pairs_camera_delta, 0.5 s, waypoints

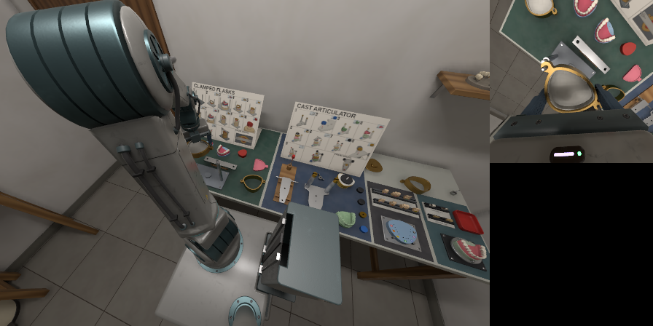R -191 -61 675, 0 60 80, 89 -36 27, 91. Base. Head -74 54. Camera 733, 0 -59 -80

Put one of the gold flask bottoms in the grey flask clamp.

position x=+3 y=+81 z=+111 rotation rx=+0.0 ry=+0.3 rz=+0.4 grip=-10 | base forward=+0 left=+0 turn_left=+0.0
